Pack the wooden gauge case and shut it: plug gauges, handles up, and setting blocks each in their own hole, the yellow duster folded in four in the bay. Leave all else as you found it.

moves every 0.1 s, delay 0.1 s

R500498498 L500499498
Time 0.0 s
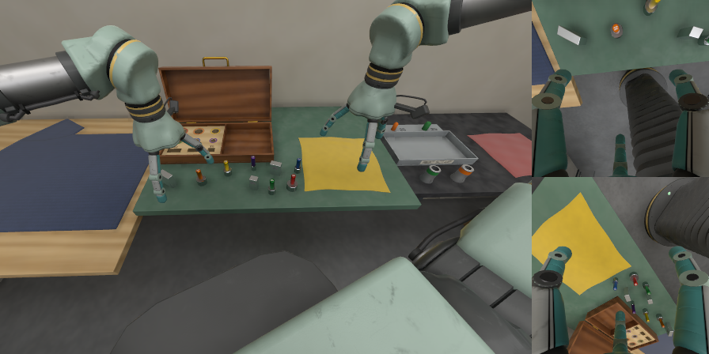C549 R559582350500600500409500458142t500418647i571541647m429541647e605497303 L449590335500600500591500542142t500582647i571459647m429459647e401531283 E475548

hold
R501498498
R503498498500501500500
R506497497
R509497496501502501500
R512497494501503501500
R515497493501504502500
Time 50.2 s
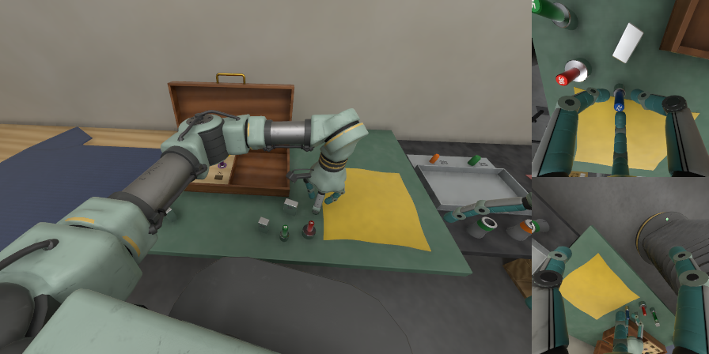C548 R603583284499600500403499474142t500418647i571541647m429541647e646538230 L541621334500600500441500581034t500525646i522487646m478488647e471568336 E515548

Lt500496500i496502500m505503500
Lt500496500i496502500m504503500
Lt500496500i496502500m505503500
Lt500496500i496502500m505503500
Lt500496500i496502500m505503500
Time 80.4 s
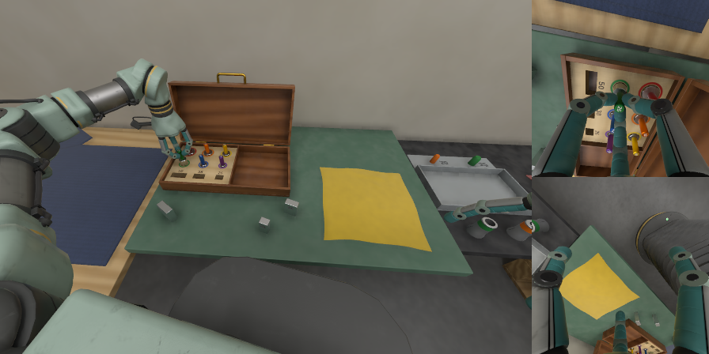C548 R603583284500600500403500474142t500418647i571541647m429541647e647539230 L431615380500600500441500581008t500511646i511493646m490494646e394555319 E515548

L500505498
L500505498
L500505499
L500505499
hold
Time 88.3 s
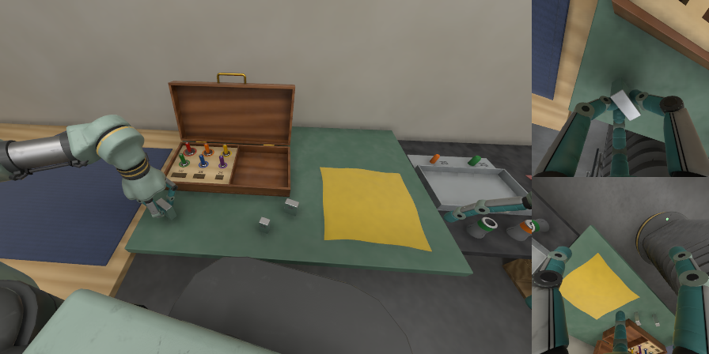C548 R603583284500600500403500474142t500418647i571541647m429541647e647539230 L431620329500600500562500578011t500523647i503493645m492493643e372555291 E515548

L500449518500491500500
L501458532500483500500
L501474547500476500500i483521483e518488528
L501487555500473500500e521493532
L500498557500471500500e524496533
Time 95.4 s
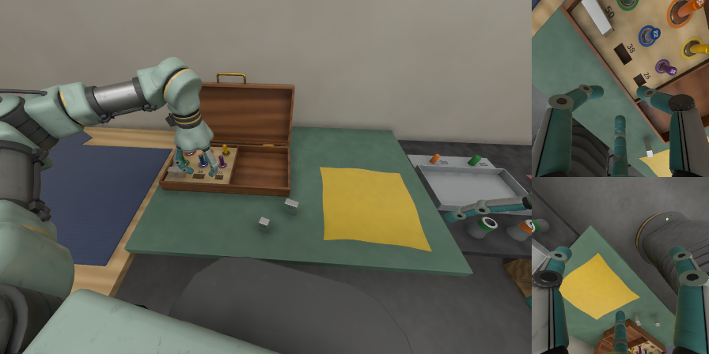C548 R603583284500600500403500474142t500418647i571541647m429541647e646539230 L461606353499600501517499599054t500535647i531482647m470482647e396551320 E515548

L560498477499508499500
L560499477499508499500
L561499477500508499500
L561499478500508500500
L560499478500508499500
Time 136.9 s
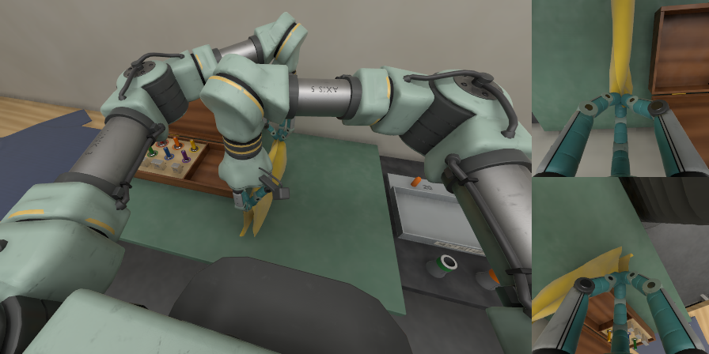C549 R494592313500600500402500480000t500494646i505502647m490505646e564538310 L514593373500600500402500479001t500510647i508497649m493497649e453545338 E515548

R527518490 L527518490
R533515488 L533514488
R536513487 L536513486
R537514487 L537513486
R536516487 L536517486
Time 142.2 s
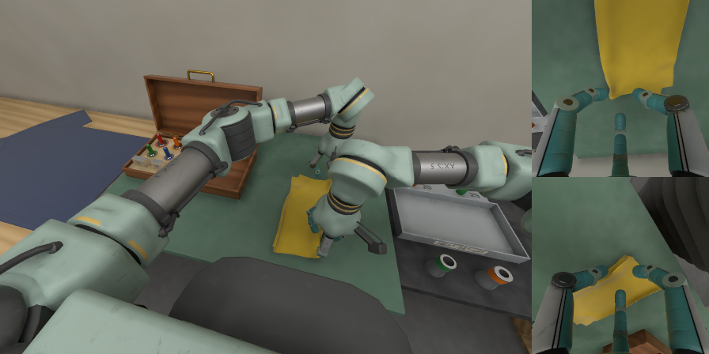C549 R539615306498600500400498493041t500471647i525514646m475515647e608556295 L550616357502600500401502489041t500528647i525485647m475485646e485562332 E515548

R517481549500520502500 L451484467499517499500
R517481547501519502500 L451483466499517499500
R514484539501516501500 L453484467499516498500
R511488531501513500500m498497500 L455485466498516499500
R515493527501513501500m481485503 L458488463498517499500i514509502
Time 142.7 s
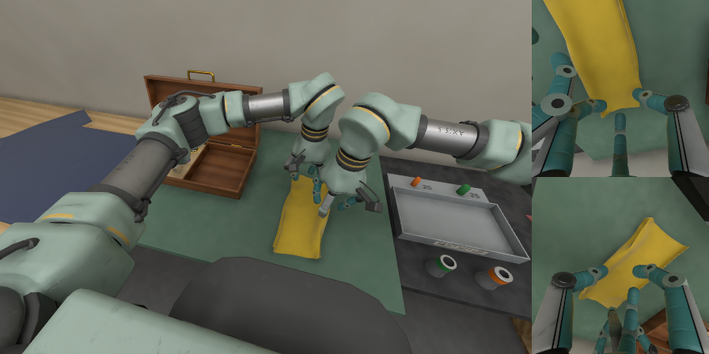C549 R543608322496600500401496514040t500471647i525515646m498527642e610551294 L530609347503600501400503509040t500528647i504474643m475485646e461560338 E515548

R508495517498509503500m477494503 L471490470502516496500i519503503m501500500
Rm493499501 L483493486502509498500i506501500
Rm499501500
Li500501500
hold
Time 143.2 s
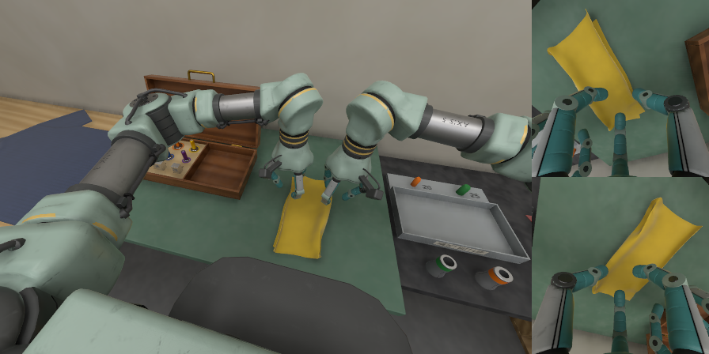C549 R547606330495600502403495525042t500471647i525515646m474514647e611551293 L520607336505600499403505526041t500528647i525486646m475485646e448559338 E515548

hold
hold
L499499499
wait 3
R500510498500501500500 L501510499500501499500
R501522497500502500500 L501522500500502499500
R502539496500503500500 L502538501500503500500
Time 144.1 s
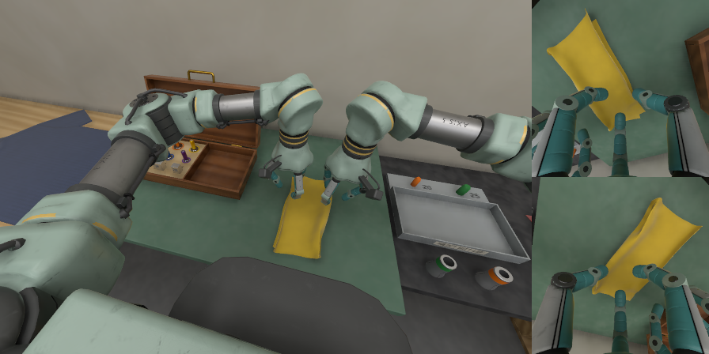C549 R547607329495600502403495526041t500471647i525515646m475514646e611551293 L520607337505600499404505526041t500528647i525486646m476485646e448559338 E515548

R503547497500504500500 L502546502500503500500
R502548497 L503547501
R501541498e499524498 L501541499
R500529499e498517499 L500529499
R499519499 L499519499
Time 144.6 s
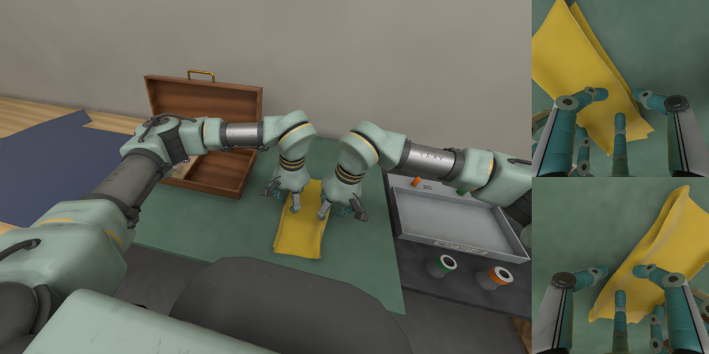C549 R548627328495600501405495530041t500471647i525515646m475514646e611564292 L521626337505600498405505529041t500528647i525486646m476485646e448572336 E515548

R499509499 L499509499
hold
hold
hold
R498501499t500504500i496498500m504498500 L501502498t500496500i496502500m504502500
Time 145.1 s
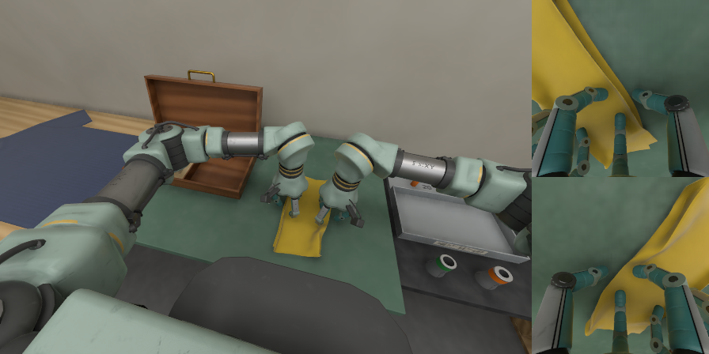C548 R548631329495600502405495530041t500472646i525515646m475514646e611566292 L521631338505600499405505529041t500528646i525486646m476485646e448575336 E515548

R497502500 L503502498
R496502500i496498500 L504502498500501499500i496502500m504503500
R497502500t500504500i496498500m504498500 L503502498t500496500i496502500m504503500
R497502500i496498500m504498500 L502502498i496502500m504502500
Rt500503500i496498500 L502502498t500497500i496502500m504502500
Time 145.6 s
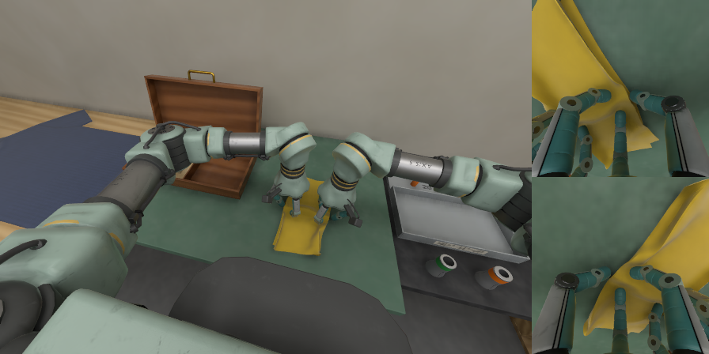C548 R547631329496600502405495530031t500476646i520512646m479512646e610567293 L522631337505600499405505530030t500523646i520488646m480489646e449575336 E515548

Rt500503500i496498500m504498500 Lt500497500i496502500m504502500
Rt500503500i496498500m504498500 Lt500497500i496502500m504502500
Rt500503500i496498500 Lt500497501
Rt500503501i496498500m504498500 Lt500497501i497502501m504502501
Rt500503501i496498500m504498500 Lt500497501i497502501
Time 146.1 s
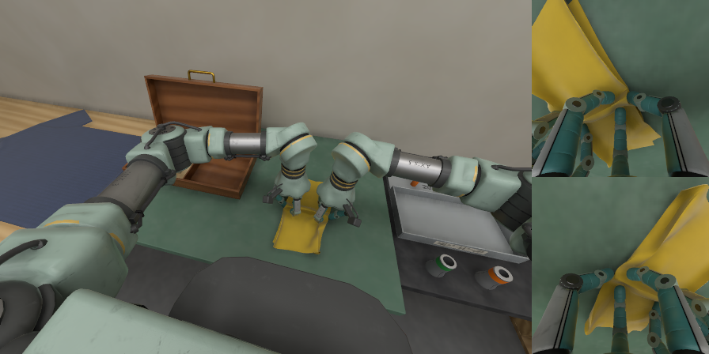C548 R547631329495600502405495530022t500481646i516509646m483509646e610567293 L522631337506600499405506530020t500519646i515491646m485491646e449575336 E515548

Rt500504500i496498500m504498500 Lt500496500i496502500m504502500
Rt500505500i496498500m505498500 Lt500495500i495503500m505503500
R500501499t500505500i495497500 L499501499t500495500i495503500m505503500
R500494498t500505500m505498500 L499495499t500495500m505503500
R500486498t500505500i499499500m505497500 L499487499t500494500i495503500m500501500
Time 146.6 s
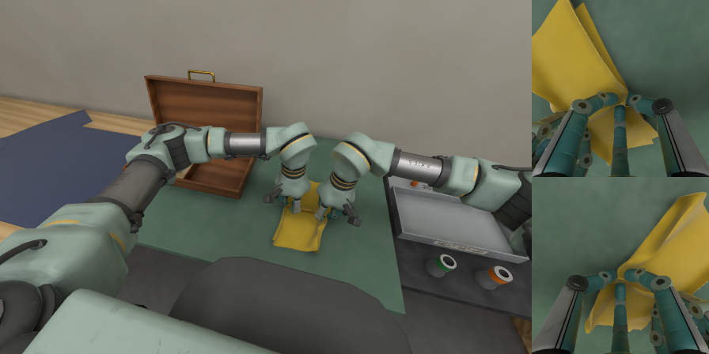C548 R547631329495600502405495530013t500486647i513508647m487507647e610567293 L523631337506600499405506530009t500513647i510494647m489493648e449575336 E515548

R500477499t500506499m505497499 L499478499t500494500i495503500m500501499
R500472499t500505500m505497500 L499472499t500494499i494504499
R500473498t500505500m505497500 L499473498t500493499i493505498
R499478498t500505500m505497500 L499477499t500493499i492505498
R499486499t500507499m506496499 L499486499t500497499i495504497m503501499
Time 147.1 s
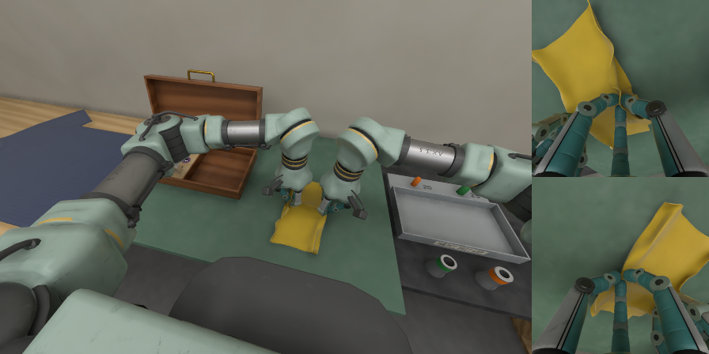C549 R547622329495600502405495530004t500492648i512507647m493505648e611561293 L522622337506600499405506530004t500508648i508494649m489494647e449570337 E515548

Rt500507499m507495498 Lt500491495i487509492m511506495
R500498500t500508496i492495496m510493494 Lt500485491i480513486m518510490
Rt500513492i484491492m517488488 Lt500482490i476515483m520512487
Rt500518489i479488488m523484483
hold
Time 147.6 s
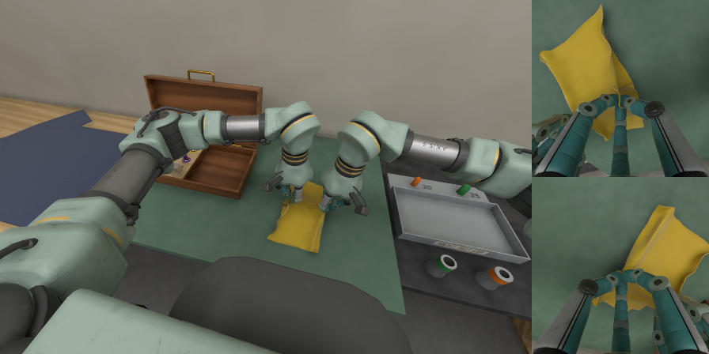C549 R547620329495600501405495530000t500495647i510505646m495505649e610559293 L522620337506600498405506530001t500507648i507494649m491495647e449567337 E515548

Rt500517490
L500499499
L501499499
hold
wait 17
R499505499 L498505499
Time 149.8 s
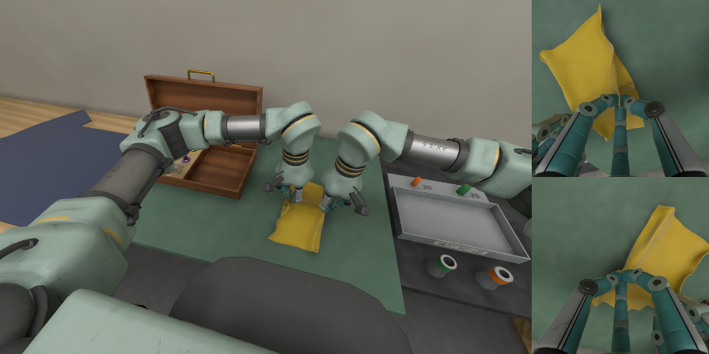C549 R547620329495600501405495530000t500495648i510505646m495504649e610559293 L522620337506600499405506530001t500507648i507494649m491495647e449567337 E515548

R499512499 L498511499500499501500
R499518499 L498517499
R500519499 L499518499
R500518499 L499517499
R500515499 L499515499
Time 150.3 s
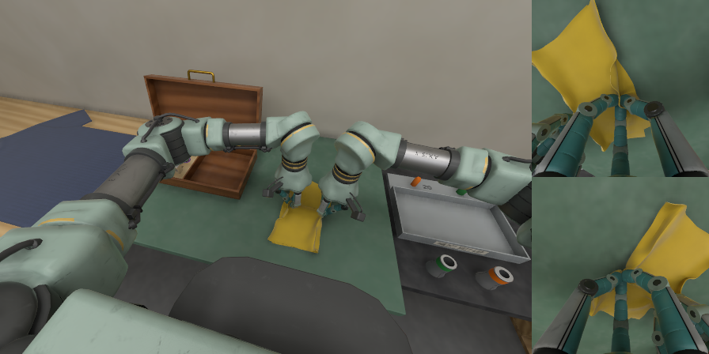C549 R547626329495600501405495530000t500495648i510505646m495504649e610563293 L522626337505600498405505529001t500507648i507494649m491495647e449571337 E515548

R499509499
L500503499
hold
hold
L500499499500501500500t500484490i478515484m518510488
Lt500495495i489508491m508504494
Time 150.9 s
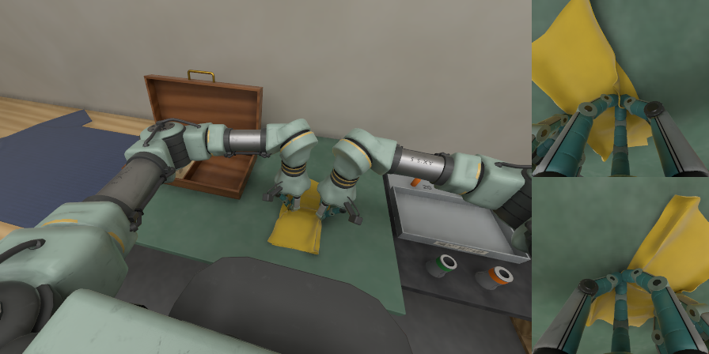C549 R546629329495600502405495530000t500495648i510505647m495504649e610565293 L522629337505600499405505529001t500506648i507494649m491495647e449573336 E515548

Lt500515499i509497497m491494499
L500497498t500523499i521489498m480488500
L500496498t500526500i524487499m478486501
L500495499i518490500m485491501
L500495499t500507500i508496500
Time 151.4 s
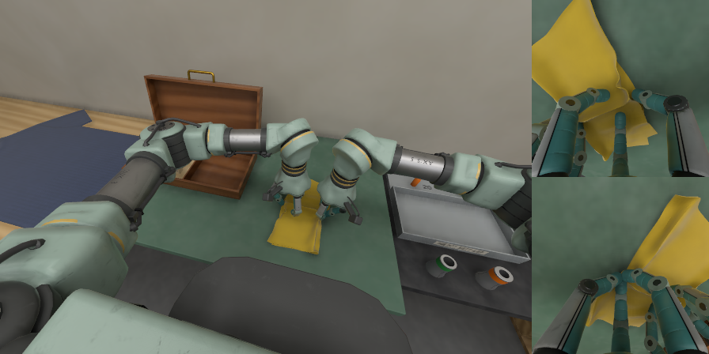C549 R546629329495600502405495530000t500495648i510505647m495504649e610565293 L522629337505600498405505530044t500531646i525485647m474485646e449573336 E515548

hold
hold
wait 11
L493497501501500502500
L488496502501500504500
L486500503501500504500
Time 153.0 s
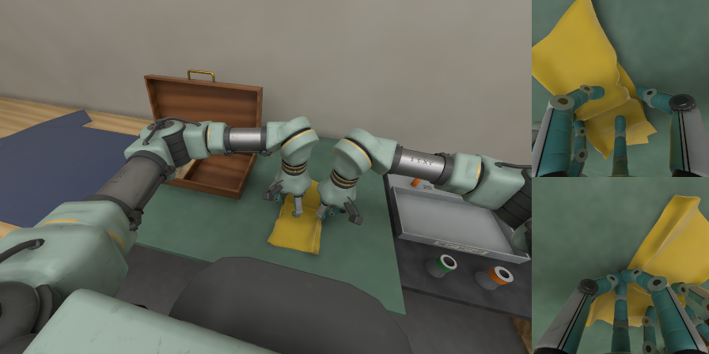C549 R546629329495600502405495530000t500495648i510505647m495504649e610565293 L522628337504600499405504530053t500535646i530483646m470483646e449572337 E515548

L490507501501500503500
L494512500
L497512499
L499507500
hold
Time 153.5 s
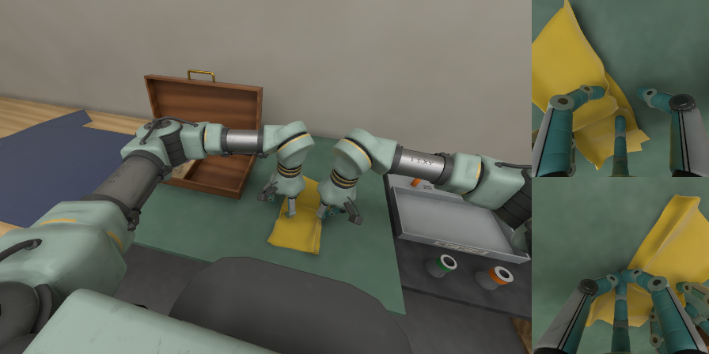C549 R546629329495600502405495530000t500495648i510505647m495504649e610565293 L518631338500600500405500530053t500535646i530483646m470483646e447572336 E515548

Li499500500
hold
R500500499 Lm500501501
Li499500501
hold
L501502498t500495500i496502500m504503500
L503502498
L505503497t500495500i495502500
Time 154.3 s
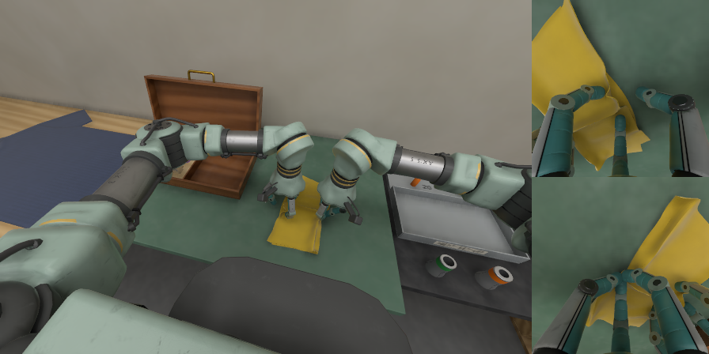C548 R547629329495600502405495530000t500495648i510505647m495504649e610566293 L518631338501600500405500530048t500532646i529484646m472484646e447573337 E515548

L506502497t500495500i496501500m504502500
L506502497t500495500i496501500
L505502497t500495500i496501501m503501501
Lt500495500m503500501
Lt500496500i497501501m503500501
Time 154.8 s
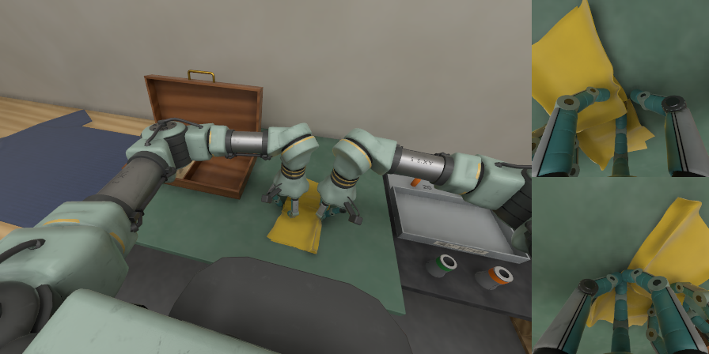C548 R547629329495600502405495530000t500495648i510505647m495504649e610566293 L520631337500600500405500530034t500524646i522488646m478489646e450573337 E515548

Lt500496500i496501501m504500501
Lt500496500m504501500
Lt500496500i496501500
Lt500495500i496501500m503502500
Lt500495500m503502500
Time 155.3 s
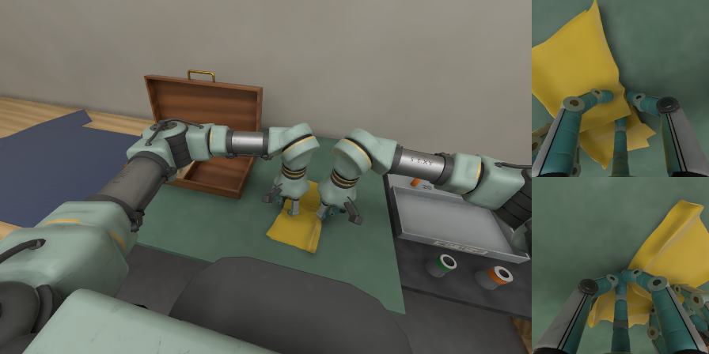C548 R547629329495600502405495530000t500495648i510505647m495504649e610566293 L521631337500600500405500530023t500518646i518491646m482490646e450573337 E515548

Lt500495500i497501501m503501501
R500498499 L499497499t500495500i497501501m503501501
R500495499 L499489499t500495500i497501501m503501501
R500488499 L499481499t500495500i496502500m504502500
R500479499 L500473499t500495500i495503500m505503500
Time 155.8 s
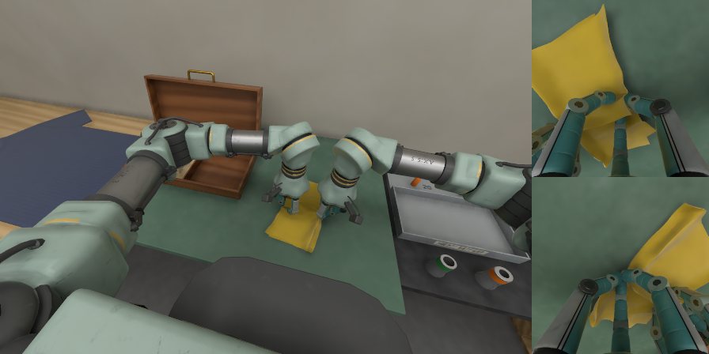C549 R547629329495600501405495530000t500495648i510505647m495504649e610565293 L520629337500600500405500530013t500511647i514492647m486492647e450572337 E515548

R499474498 L500473498t500495500i495503500m505503500
R499476498 L500476498t500494500i495503500m505503500
R499483499 L500483499t500494499i495503499m505503499
Lt500493499i494504499m506504499
Rm522486484 Lt500497498i493505498m507505498
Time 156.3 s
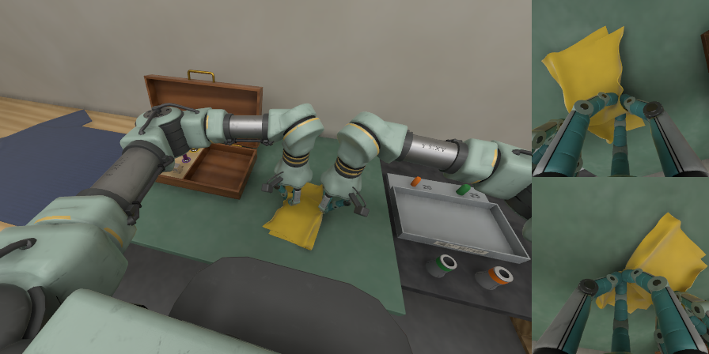C549 R547620329495600502405495530000t500495648i510505647m495504649e610560293 L520620337500600500405500530004t500506648i510494648m490493648e450566338 E515548

Lt500495497i495504497m505504497
Lt500488494i487508492m513508492
Lt500482491i481511488m519511488
Lt500480489i478513485m522513485
hold
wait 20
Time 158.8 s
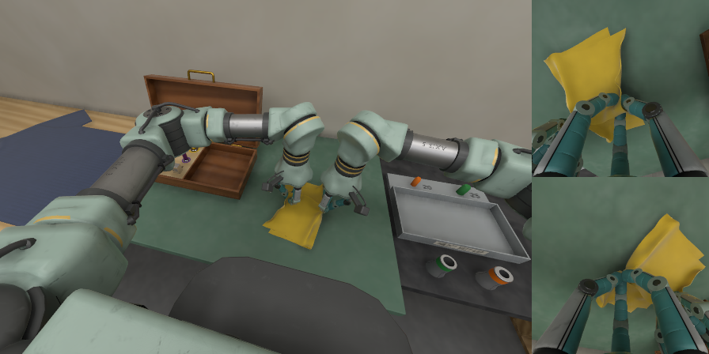C549 R546620329495600501405495530000t500495648i510504647m495504649e610559293 L520620337500600500405500530002t500506648i509494648m491494648e450565338 E515548

hold
hold
R500486498 L499488498
R500473498 L499477498
R500459499 L499464499
R500454499 L500459499
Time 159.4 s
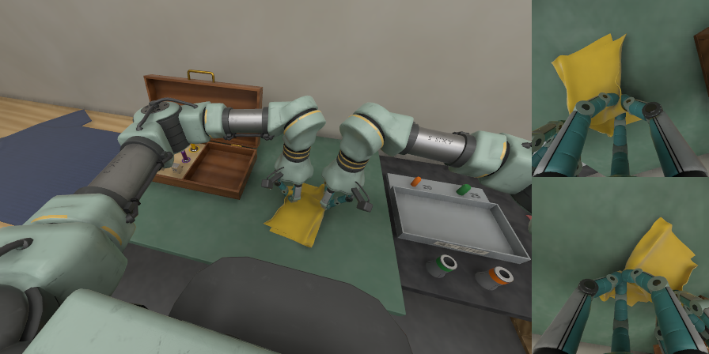C549 R547614329495600502405495530000t500495648i510504647m495504649e610557293 L520615337500600500405500530002t500506648i509494648m491494648e450563338 E515548

R500450502 L500456502
R501450507 L501456507
R502456516501500500500 L502459516501499500500
R504463525503500499500 L504464524503499499500
R506472534504499499500 L506473533504499499500
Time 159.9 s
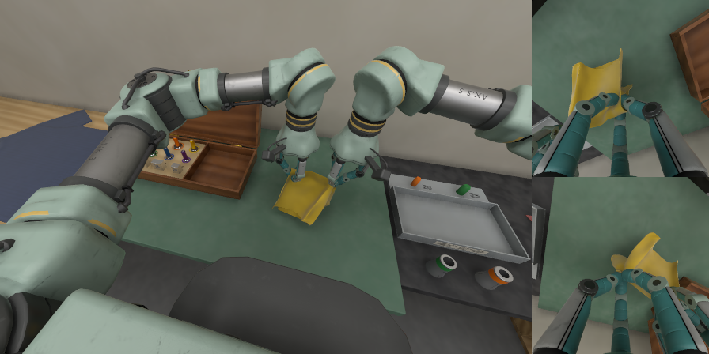C549 R547593333495600502405495530000t500495648i510504647m495504649e609543294 L521596341500600501404500530002t500506648i509494648m491494648e451550339 E515548

R507479539505499498500 L507480538505499499500
R508484542505499499500 L507485542505499499500
R508487543505499498500 L507486543505499498500
R509487543505499499500 L507487543505499498500
R508487542505499498500 L507487541506499498500
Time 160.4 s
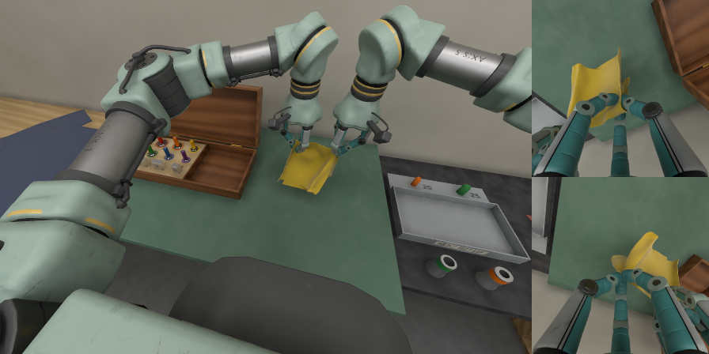C549 R551585351497600509404495528000t500495647i510504647m495504649e603535296 L524588359502600507404500528002t500506648i509494648m491494648e455541338 E515548

R507488536505499499500 L506489535505499499500
R505491528504500499500 L504491527504499499500
R503494516503500499500 L502494516
L501496506
R500498500 L500498500501500500500
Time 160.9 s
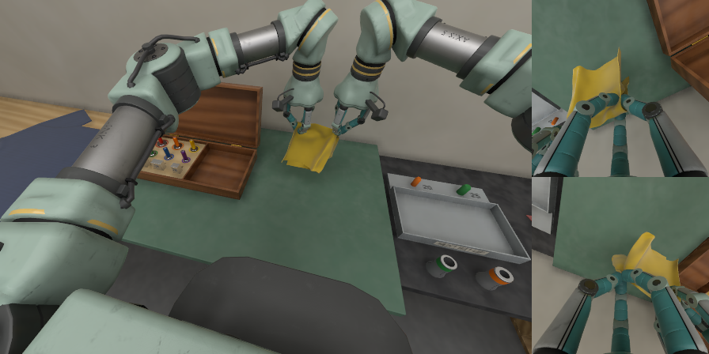C549 R554582365499599514404495527000t500495647i510504647m495504649e595532300 L527585372504599512404500527002t500506648i509494648m491494648e461538337 E515548

hold
hold
hold
hold
hold
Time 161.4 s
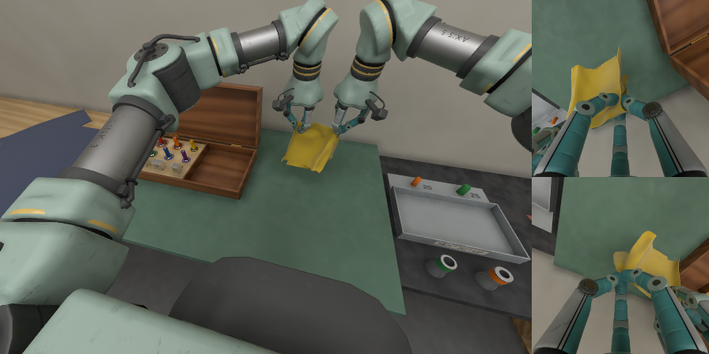C549 R554581366499599514404495527000t500495647i510504647m495504649e595532300 L527585373504599513404500527002t500506648i509494648m491494648e461538337 E515548

hold
hold
hold
hold
hold
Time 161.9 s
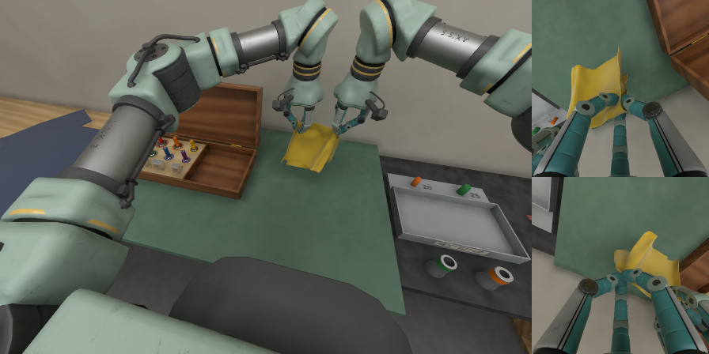C549 R554581365499599514404495527000t500496647i510504647m494504649e595532300 L527585373504599513404500527002t500506648i509494648m491494648e461538337 E515548

hold
hold
hold
hold
hold
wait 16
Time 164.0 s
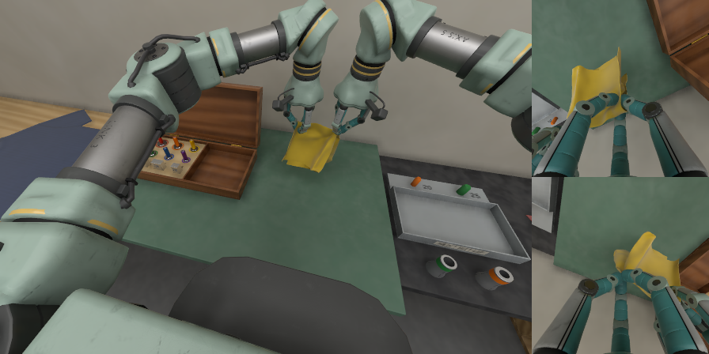C549 R554581365499599514404495527000t500496647i510504647m494504649e595532300 L527585373504599513404500527002t500506648i509494648m491494648e461538337 E515548

hold
hold
hold
hold
hold
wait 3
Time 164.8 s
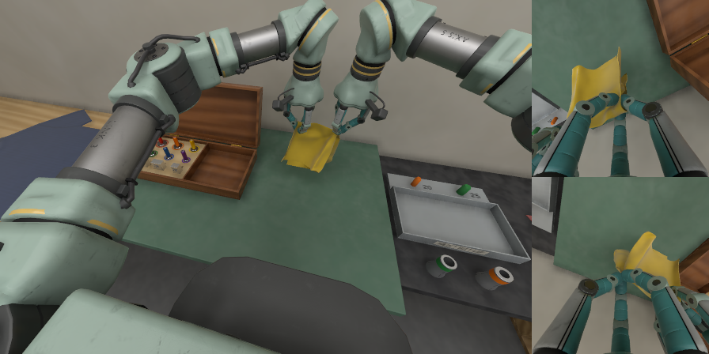C549 R554581365499599514404495527000t500496647i510504647m494504649e595532300 L527585373504599513404500527002t500506648i509494648m491494648e461538337 E515548

hold
hold
hold
hold
hold
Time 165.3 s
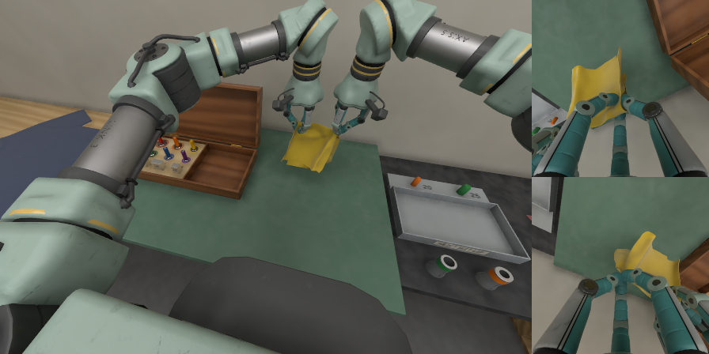C549 R554581365499599514404495527000t500496647i510504647m494504649e595532300 L527585373504599513404500527002t500506648i509494648m491494648e461538337 E515548

hold
hold
hold
hold
hold
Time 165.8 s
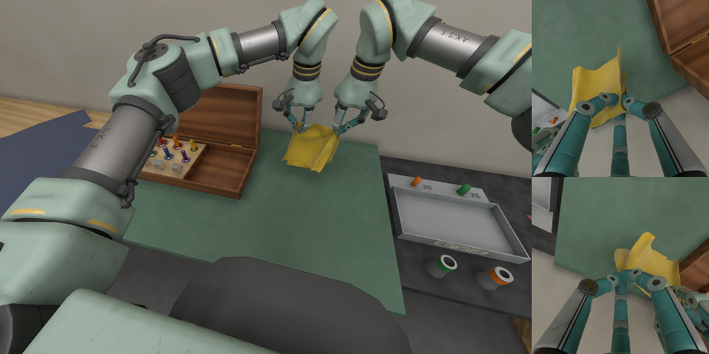C549 R554581365499599514404495527000t500496647i510504647m494504649e595532300 L527585373504599513404500527002t500506648i509494648m491494648e461538337 E515548

hold
hold
hold
hold
hold
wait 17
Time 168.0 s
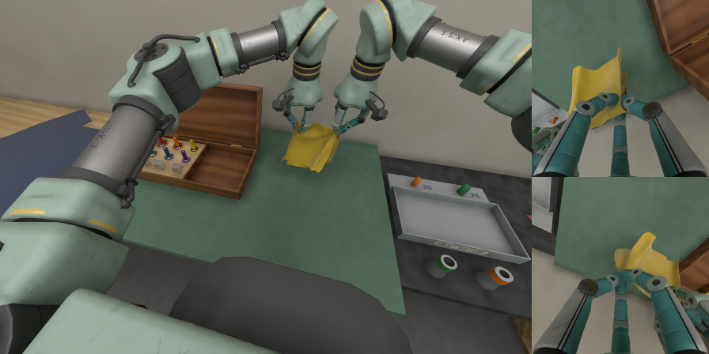C549 R554581365499599514404495527000t500496647i510504647m494505649e595532300 L527585373504599513404500527002t500506648i509494648m491494648e461538337 E515548

hold
hold
hold
hold
hold
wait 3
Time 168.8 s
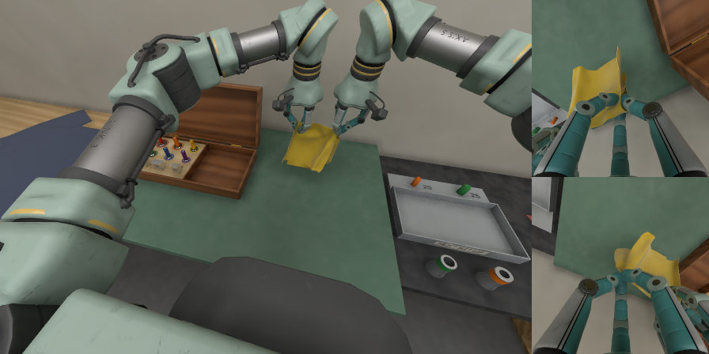C549 R554581365499599514404495527000t500496647i510504647m494505649e595532300 L527585373504599513404500527002t500506648i509494648m491494648e461538337 E515548

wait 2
R496500488500500501500 L497499487
R493501475499500501500 L495500474499500501500
R490501461498500501500 L491501460498500501500e484507502
R488501452497499501500 L489501452496500501500e483508502
R487501447496499501500 L487501447496500501500e483510502
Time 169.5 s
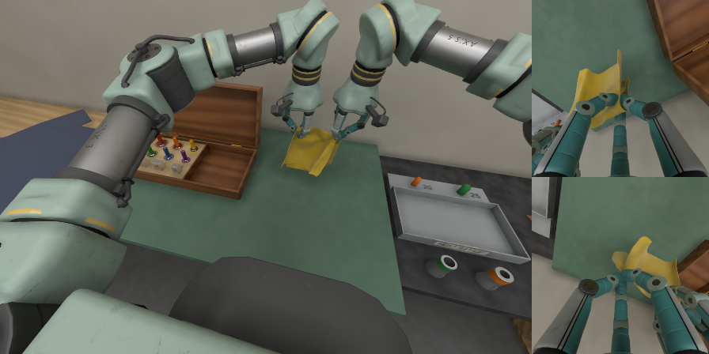C549 R552582359498599514404494527000t500496647i510503647m494505649e599533298 L525585365503599512404499527002t500506648i509494648m491494648e457538337 E515548

R486502446495500501500 L486501446495500501500
R486502446495500501500 L486502446495500501500
R486502446494500501500 L486502447495500501500
R487502447495500502500 L487502447495500502500
R487502449495500502500 L487502448495500502500
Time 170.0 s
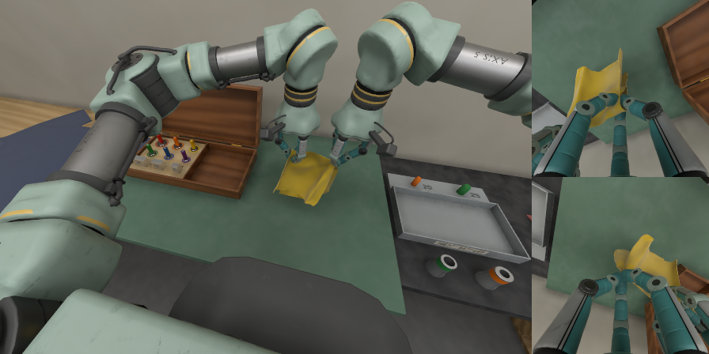C549 R546583335497600508404495527000t500496647i510503647m494505649e607534294 L519586342502600506404500527002t500506648i509494648m491494648e450542338 E515548

R490501457496500501500 L489501456
R492500467 L492501467497500501500
R495500481498500500500 L495500482
R497500491 L498500492
L499499498499500500500
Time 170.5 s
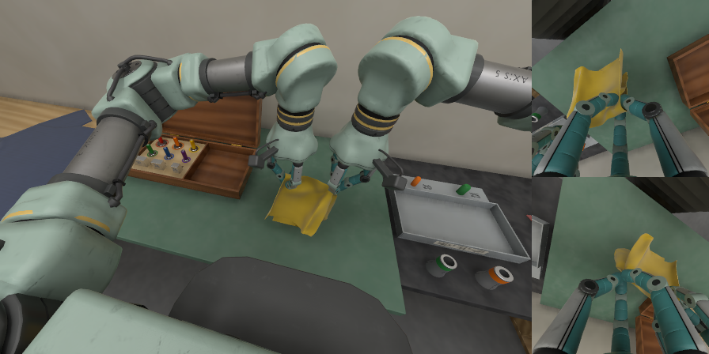C548 R542584318495600503404495527000t500496647i510503647m494505649e609536293 L515587325500600501404500527002t500506648i509494648m491494648e449545338 E515548

hold
hold
B500501500
B500507500
B500517500
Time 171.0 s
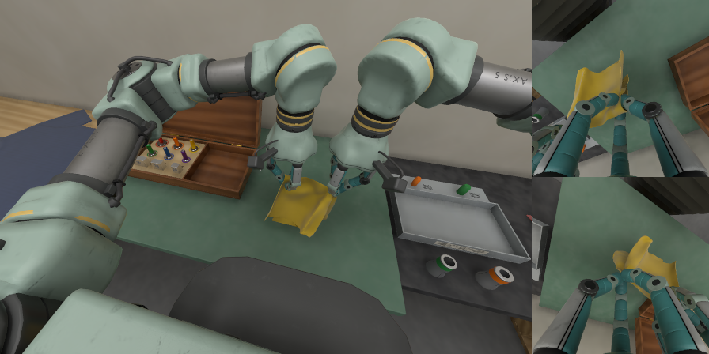C549 R541584317495600502404495527000t500496647i510503647m494505649e609536293 L515587324500600500404500527002t500506648i509494648m491494648e449545338 E515548

B500530500
B500541500
B500551501
B500558501
B501563500
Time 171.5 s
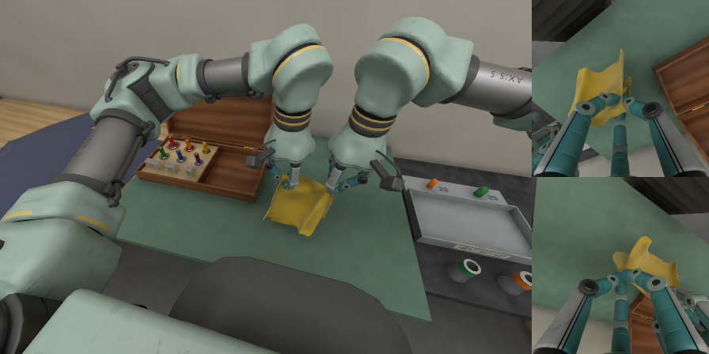C548 R540584318495600502404495527000t500496647i510503647m494505649e607536294 L514587325500600500404500527002t500506648i509494648m491494648e447545339 E515548

B501566500
B500566500
B500563501
B500558501
B500551501
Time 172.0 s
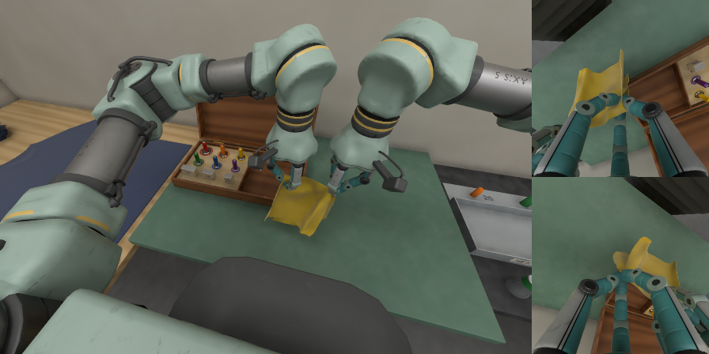C549 R541584317495600502404495527000t500496647i510503647m494505649e610536292 L515587324500600500404500527002t500506648i509494648m491494648e449545338 E515548

B500543500
B501532500
B501520500
hold
R504499498500500501500
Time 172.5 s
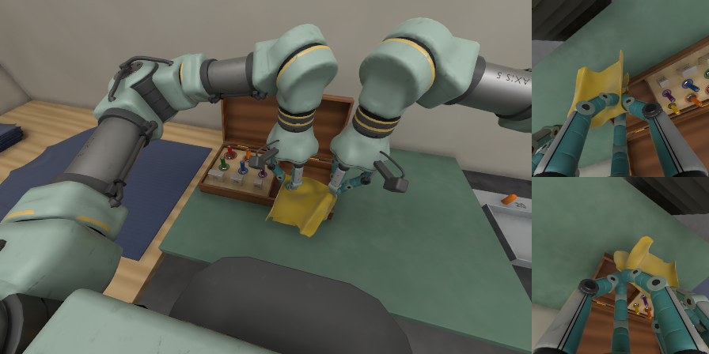C549 R542584317496600502404495527000t500496647i510503647m494505649e612536292 L516587324500600500404500527002t500506648i509494648m491494648e451545338 E515548

hold
hold
hold
hold
hold
